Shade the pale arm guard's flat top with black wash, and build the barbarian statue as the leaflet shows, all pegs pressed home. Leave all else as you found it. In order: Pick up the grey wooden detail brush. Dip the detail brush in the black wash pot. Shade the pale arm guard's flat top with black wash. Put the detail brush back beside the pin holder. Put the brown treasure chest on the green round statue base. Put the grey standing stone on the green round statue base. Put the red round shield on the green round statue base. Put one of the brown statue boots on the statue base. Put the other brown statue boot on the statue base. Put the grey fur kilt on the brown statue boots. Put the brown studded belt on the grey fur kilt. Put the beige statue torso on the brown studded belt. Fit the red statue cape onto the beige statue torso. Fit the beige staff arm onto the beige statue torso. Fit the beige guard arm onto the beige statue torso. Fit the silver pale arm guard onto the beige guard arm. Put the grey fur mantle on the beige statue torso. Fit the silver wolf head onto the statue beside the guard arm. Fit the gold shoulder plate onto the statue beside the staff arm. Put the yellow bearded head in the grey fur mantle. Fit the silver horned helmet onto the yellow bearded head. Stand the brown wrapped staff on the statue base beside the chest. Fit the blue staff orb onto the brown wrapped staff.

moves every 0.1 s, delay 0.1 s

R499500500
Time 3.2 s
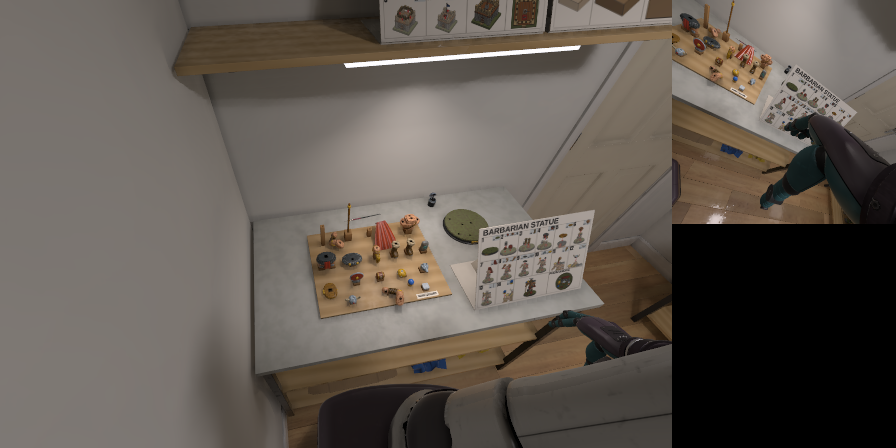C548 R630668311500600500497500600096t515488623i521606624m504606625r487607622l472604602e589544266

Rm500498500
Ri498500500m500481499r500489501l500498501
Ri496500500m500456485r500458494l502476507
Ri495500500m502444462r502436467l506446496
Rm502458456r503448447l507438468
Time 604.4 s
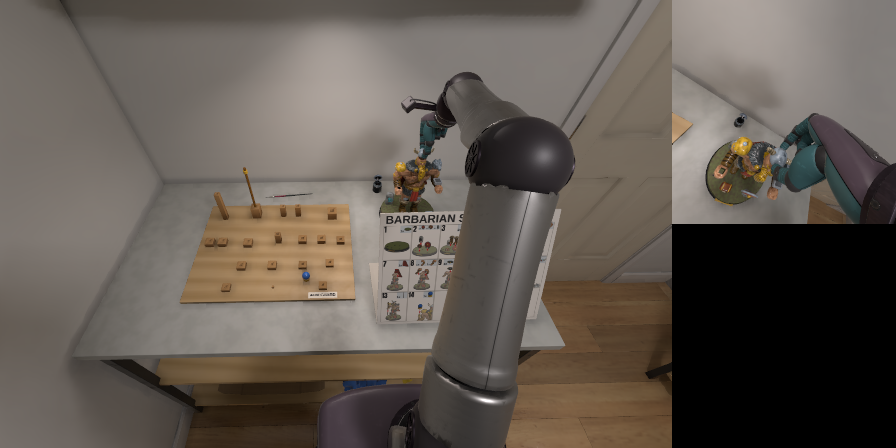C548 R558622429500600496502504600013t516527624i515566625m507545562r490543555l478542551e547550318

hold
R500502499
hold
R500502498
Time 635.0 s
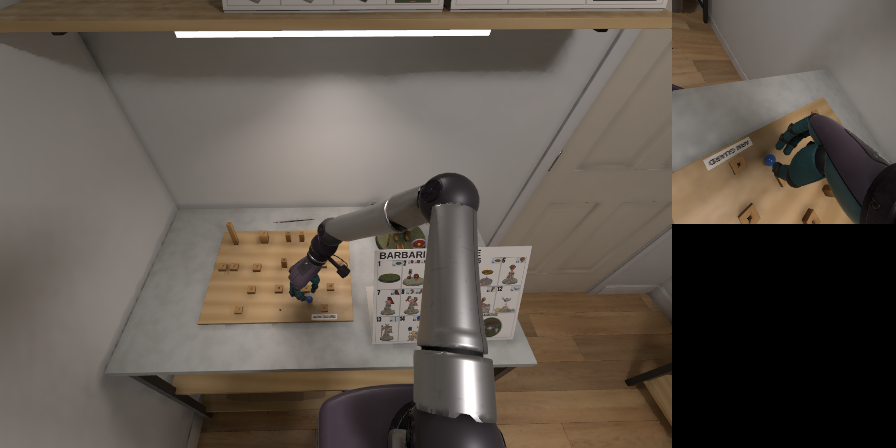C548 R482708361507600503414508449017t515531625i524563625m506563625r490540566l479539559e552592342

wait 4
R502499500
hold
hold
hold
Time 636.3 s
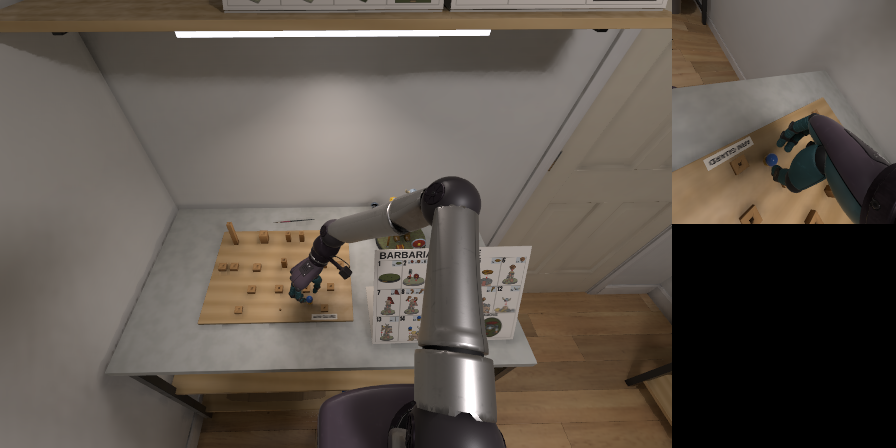C548 R482711361503600502414504449030t514524624i524569625m506570625r490540566l479539559e556597343

R501516500
R501512499
R501508499
hold
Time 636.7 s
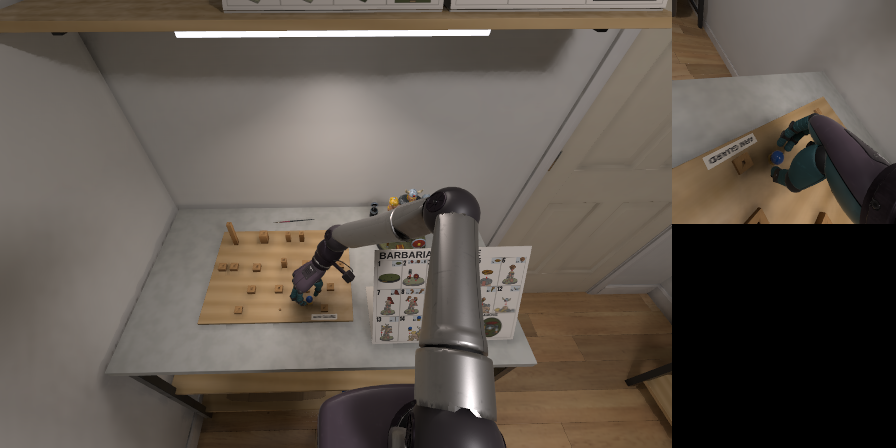C548 R482716361500600500414500449031t514524624i524570625m506570625r490540566l479539559e557603344

hold
hold
hold
Rt501506500i500496500m500495500
hold
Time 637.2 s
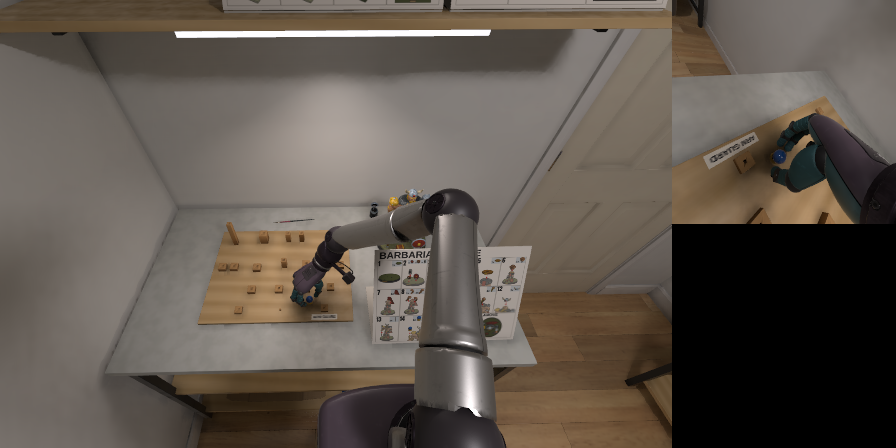C548 R482717361500600500414500449026t515526625i524568625m506568625r490540566l479539559e557603344

Rt501506500
Rt500505500i500496500m500495500
Rt500504500i500496500
Rt500504500i500496500m500495500
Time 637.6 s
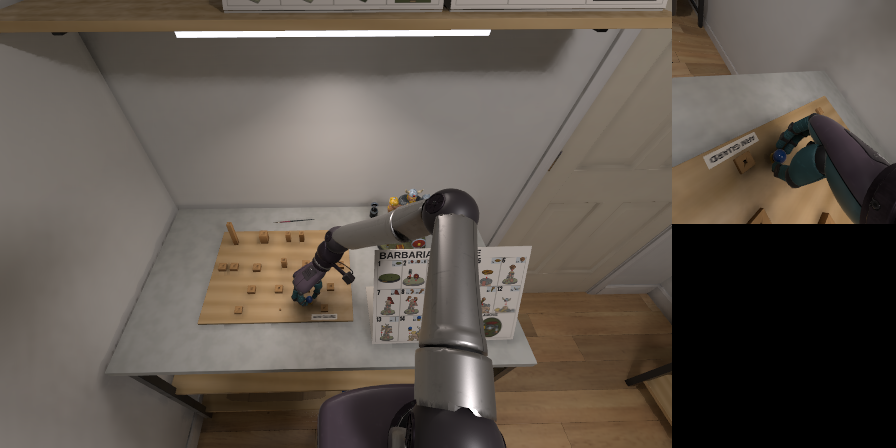C548 R482717361500600500414500449017t515531625i524564625m506563625r490540566l479539559e557603344

Rt500499500i500496500m500501500
Rt500504499i500499500m500498499
Rt501512496i499496499m500495498r500501498l500501498
Rt502519494i499494498m500491497r500500497l501500497
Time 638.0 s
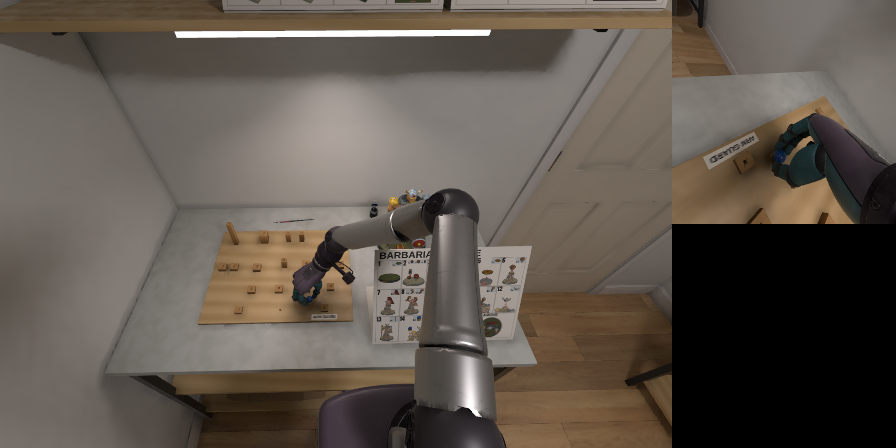C548 R482716361500600500414500449015t515532624i524562625m506562625r490540566l479539559e557603344

Rt501515495i499495498m500494497l501500497
Ri499494498m500493497r500500497l501500497
R500500499r500500497
Ri499493498l500500498
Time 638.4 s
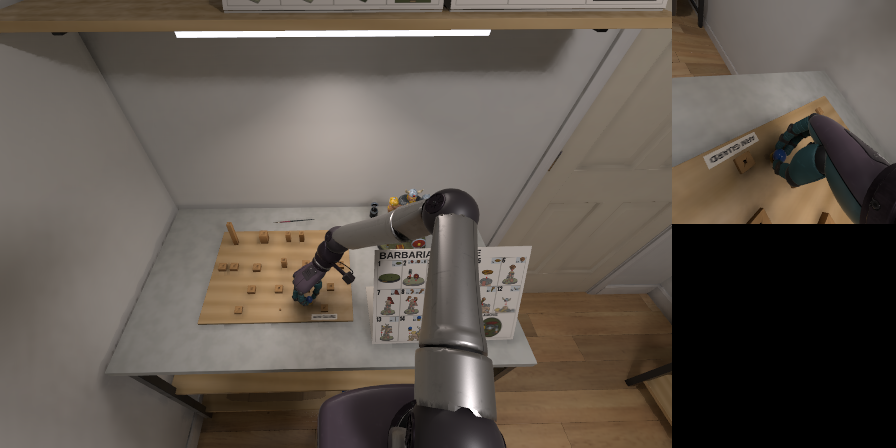C548 R482716361500600500414500449013t516534624i524562625m506562625r491540561l479539555e557603344

R500498499r500500497l500500498
R501494499
R501489499r500501497l500501498
R501483499
R501478499
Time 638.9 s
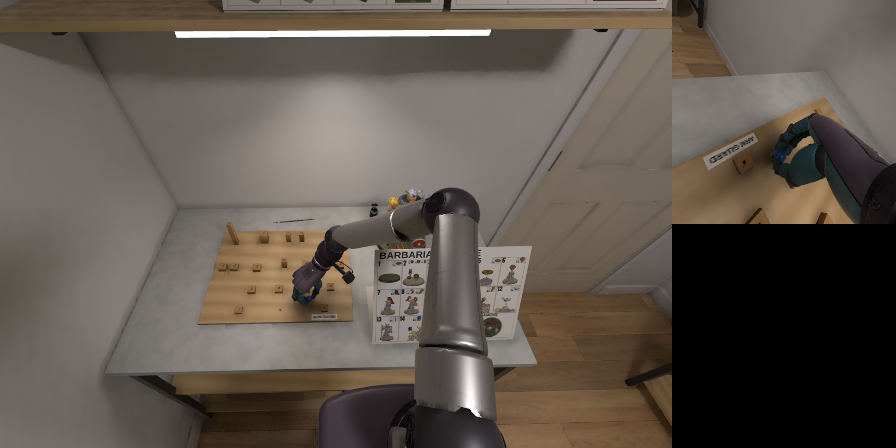C548 R482714361500600500414500449013t516534624i524562625m506562625r491541558l479540552e557601343

R500473499r499501499l500501499
R500473499
R500477499
R501484500r500501499l500501499
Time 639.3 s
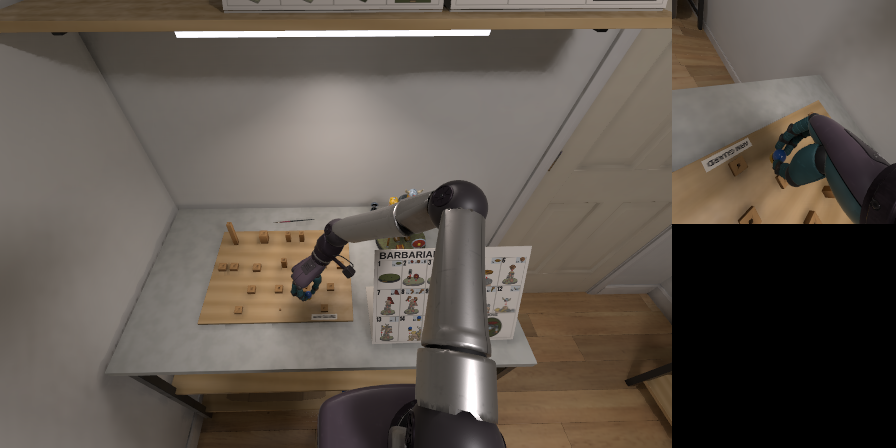C548 R482706361500600500414500449013t516534624i524562625m506562625r490541557l478541552e558594342

R501490499
R501494500
R501496499
R501498499
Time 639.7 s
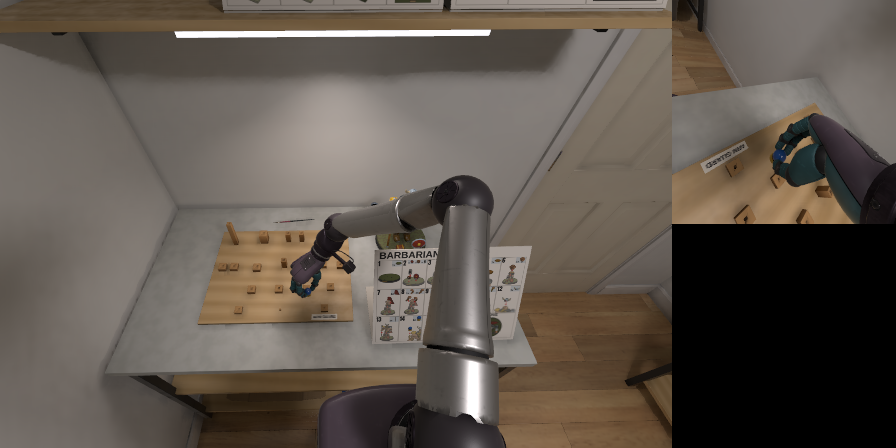C548 R482703361500600500414500449013t516534624i524562625m506562625r490542556l478542551e558593341

hold
hold
R501494500500501500500
R503488501500502500500
R509481505500504500500
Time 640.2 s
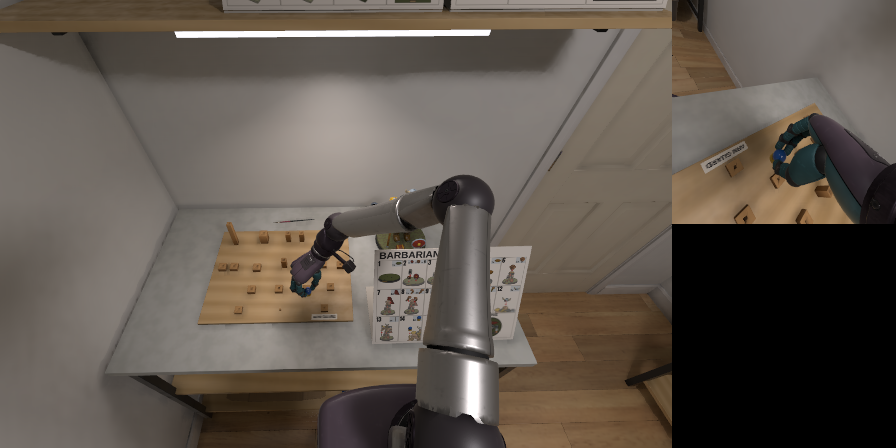C548 R482702361500600500414500449013t516534624i524562625m506562625r490542556l478542551e559591341

R516476511500506500500
R526474519500508500500
R535474526499509500500
R542474532499511500500
